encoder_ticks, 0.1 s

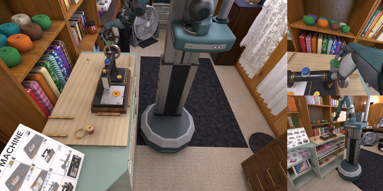R joints 87 16 143 -27 38, 131 -455 1155, 38 -27 -89, -44 -89 8, 18, tips 16 23 106, 18 66 108, 6 44 68. Torso joints 838. Base. Camera 883 -262 1606, -66 0 -75, -2 100 2
3035,2224,3672,1742,2484,18,16,23,106,18,66,108,6,44,68,838,0,0,2048

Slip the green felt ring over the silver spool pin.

3036,2235,3673,1730,2484,15,16,24,106,18,63,107,6,44,68,838,0,0,2048
